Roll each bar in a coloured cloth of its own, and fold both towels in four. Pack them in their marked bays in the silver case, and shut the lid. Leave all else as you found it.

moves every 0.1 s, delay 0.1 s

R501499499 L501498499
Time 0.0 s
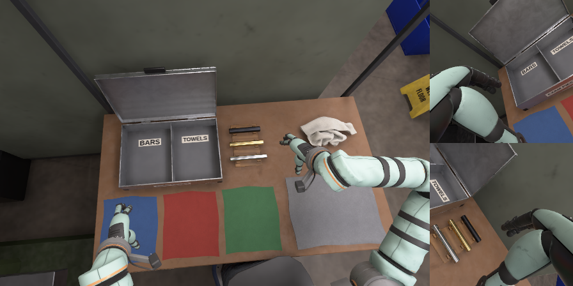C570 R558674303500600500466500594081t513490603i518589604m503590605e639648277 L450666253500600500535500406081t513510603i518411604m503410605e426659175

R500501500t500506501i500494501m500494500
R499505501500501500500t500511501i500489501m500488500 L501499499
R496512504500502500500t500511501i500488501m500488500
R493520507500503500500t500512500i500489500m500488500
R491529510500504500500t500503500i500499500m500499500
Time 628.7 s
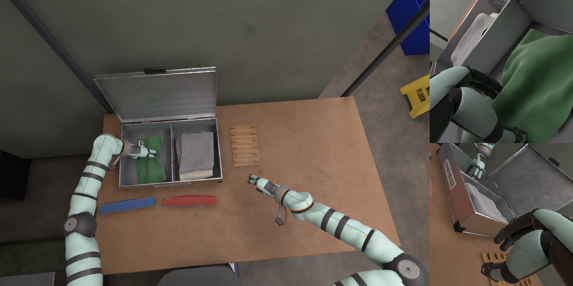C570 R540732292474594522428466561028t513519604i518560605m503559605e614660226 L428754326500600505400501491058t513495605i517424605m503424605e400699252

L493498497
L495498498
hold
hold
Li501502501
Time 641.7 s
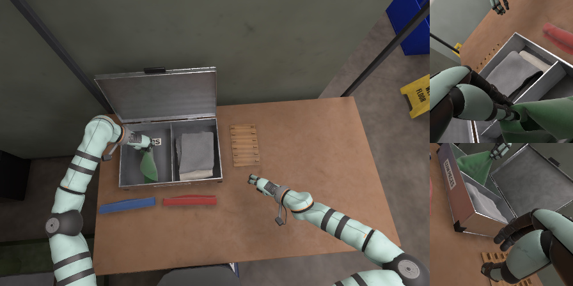C570 R540732292474594522428466561028t513519604i518560605m503559605e614660226 L439718323500600500400500491000t512466606i517456606m503458606e397682254

L506486498
L506486498
L506486498
L505485499
L505485498
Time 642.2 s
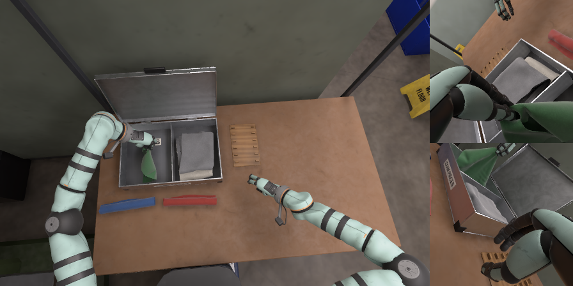C570 R540732292474594522428466561028t513519604i518560605m503559605e614660226 L443711323500600500400500491000t512466606i517456606m503458606e399678254

L505486498
L505486499
L505486499
L505488498
L504490498
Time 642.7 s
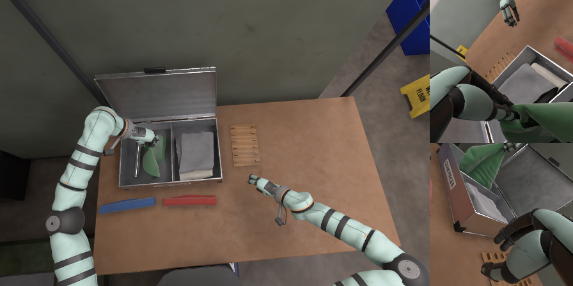C570 R541732292474594522428466561028t513519604i518560605m503559605e614660226 L446703323500600500400500491000t512466606i517456606m503458606e402674255

L502492498
L501495498
L500497498
hold
hold
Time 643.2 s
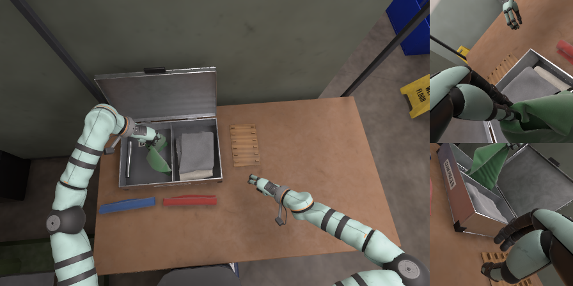C570 R541732292474594522428466561028t513519604i518560605m503559605e614660226 L448700323500600500400500491000t512466606i517456606m503458606e403673256

hold
hold
hold
L499499499
hold
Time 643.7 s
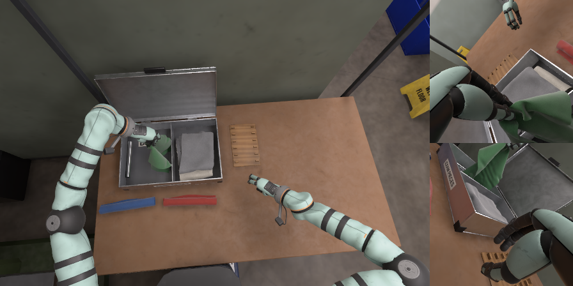C570 R541732292474594522428466561028t513519604i518560605m503559605e614660226 L448700323500600500400500491000t512466606i517456606m503458606e403673256

hold
hold
hold
hold
hold
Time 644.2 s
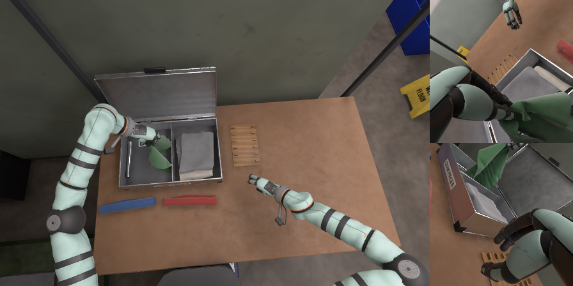C570 R541732292474594522428466561028t513519604i518560605m503559605e614660226 L448700323500600500400500491000t512466606i517456606m503458606e403673256

hold
hold
hold
hold
hold
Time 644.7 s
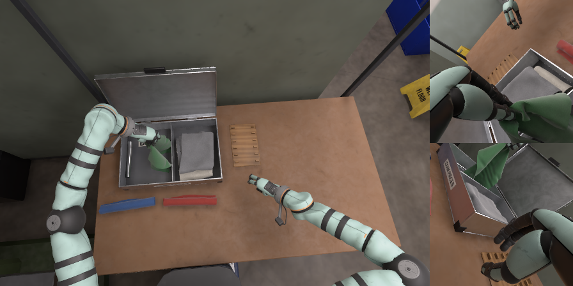C570 R541732292474594522428466561028t513519604i518560605m503559605e614660226 L448700323500600500400500491000t512466606i517456606m503458606e403673256

hold
hold
hold
hold
hold
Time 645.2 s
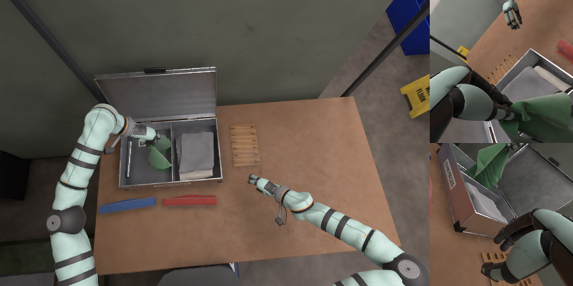C570 R541732292474594522428466561028t513519604i518560605m503559605e614660226 L448700323500600500400500491000t512466606i517456606m503458606e403673256

hold
R502497499500501500500 L500496496
R505496500499503499500 L501492494
R510495500498505498500 L503485490
R515493500498507497500 L504480486
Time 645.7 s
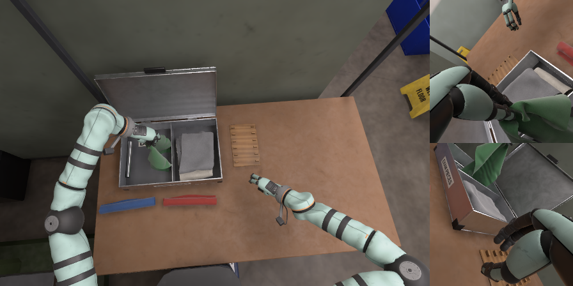C570 R542731292475594522430467563028t513519604i518560605m503559605e614659226 L449698322500600500400500491000t512466606i517456606m503458606e402672255

R518491501497509497500 L506476484
R519490502497510497500e498486492 L506474483
R521490502497510496500e503496488 L507473482
R523490502496510496500e506502485 L508473481
R523491500496510497500e507506485 L511476479
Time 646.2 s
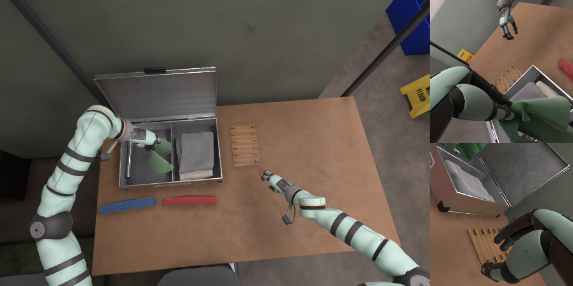C570 R552728294483596520440474575028t513519604i518560605m503559605e614653220 L452687314500600500400500491000t512466606i517456606m503458606e398666253

R523493499496509497500e507509485 L514483477
R524495499497508498500 L517489475500500499500
R524497498498508499500 L518495473500500498500
R524496497499507499500 L520497472
R524497497498507499500 L521498472499500498500
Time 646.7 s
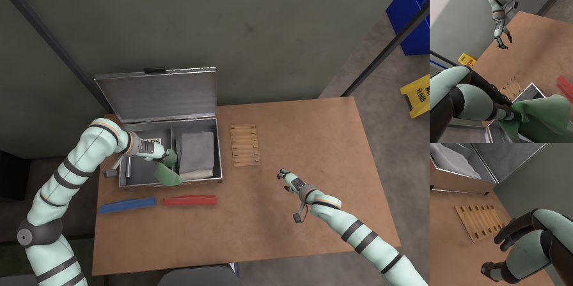C570 R566725294490598516452481586028t513519604i518560605m503559605e619659210 L461679301501600501400501490000t512466606i517456606m503458606e394662249

R525497497498507499500e502504490 L521497472
R525497498498507498500e501501489 L520498472
R524497497498507498500e501500491 L520498472500500498500
R524498497498507499500e500500492 L520498472
R524497498499507499500 L520497473500500498500
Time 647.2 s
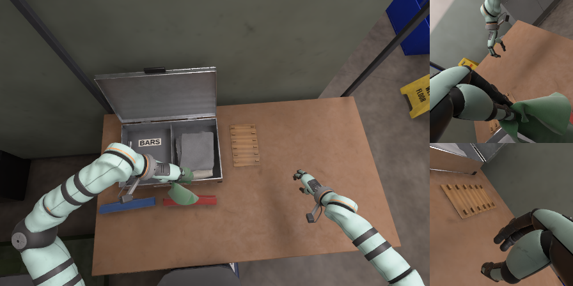C570 R582725293494599513465485592028t513519604i518560605m503559605e621663202 L474678285503600501401503490000t512466606i517456606m503458606e392661248

R524498498499507499500 L521499473
R523497498499507499500 L524501477500501498500
R523497497499507499500 L526503482500501498500
R523498497499507499500 L528505487500500498500
R523498498499507499500 L530507490500500497500
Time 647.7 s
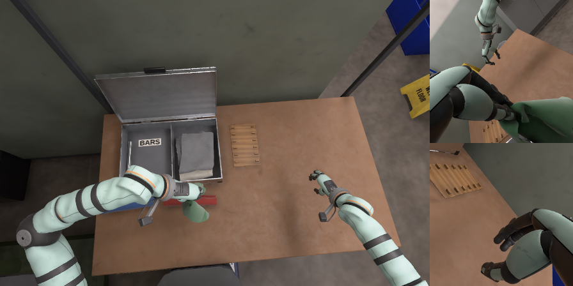C570 R595724292497599512477488597028t513519604i518560605m503559605e621663197 L488679273506600501401506491000t512466606i517456606m503458606e396659250

R523498498499507499500 L531508491500500497500
R523498497499507500500 L530508491500500497500
R523498497499507500500 L530508490
R522498497499507499500 L530507490501500497500
R515498497499505499500 L521505493
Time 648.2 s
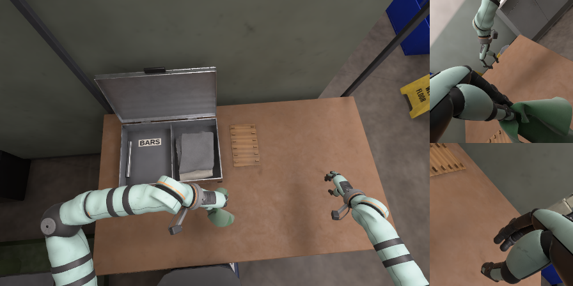C570 R609724291499600510491490599028t513519604i518560605m503559605e621664193 L506685269510600501401510491000t512466606i517456606m503458606e407661255

hold
hold
hold
hold
hold
